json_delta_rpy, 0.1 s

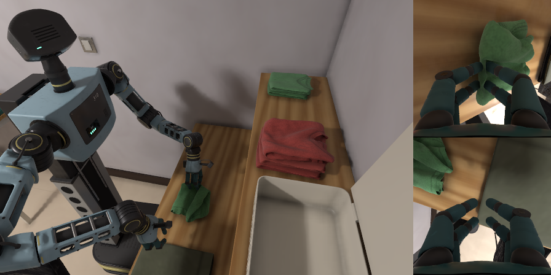R 399 -281 121, 16 20 -97, 20 -97 -17, 12, tips 19 -14 131, 19 14 131, -19 14 131, -19 -14 131. L 463 4 36, 6 -48 -88, -11 -88 47, 1, tips 19 11 127, 19 -6 126, -19 -10 127, -19 10 127. Base. Camera 661 -608 921, -15 72 -67, 99 16 -5

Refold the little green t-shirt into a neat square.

{"left": {"position": {"x": 0.3, "y": 2.5, "z": 2.3}, "grip": 0.23, "thumb": {"thumb_x": 0.0, "thumb_y": 7.3, "thumb_z": 1.8}, "index": {"index_x": 0.0, "index_y": -11.7, "index_z": 2.8}, "middle": {"middle_x": 0.0, "middle_y": -11.4, "middle_z": 3.0}, "ring": {"ring_x": 0.0, "ring_y": 11.1, "ring_z": 3.1}}}
